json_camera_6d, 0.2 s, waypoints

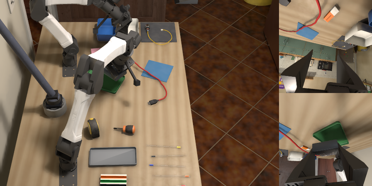R -91 -88 1847, -35 28 89, -70 55 -45, 70. L -71 -297 1942, 66 45 60, -11 -73 67, 75. Camera 2232, 2 -68 -73
{"right": {"position": [-0.091, -0.088, 1.847], "rotation": [0.620, 0.785, -0.007, -0.704, 0.552, -0.448], "gripper": 0.070}, "left": {"position": [-0.071, -0.297, 1.942], "rotation": [-0.742, 0.513, 0.431, -0.114, -0.730, 0.674], "gripper": 0.075}}

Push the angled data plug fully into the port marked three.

{"right": {"position": [-0.109, -0.083, 1.855], "rotation": [0.675, 0.732, 0.088, -0.582, 0.602, -0.546], "gripper": 0.060}, "left": {"position": [-0.071, -0.297, 1.942], "rotation": [-0.739, 0.519, 0.429, -0.125, -0.732, 0.670], "gripper": 0.075}}
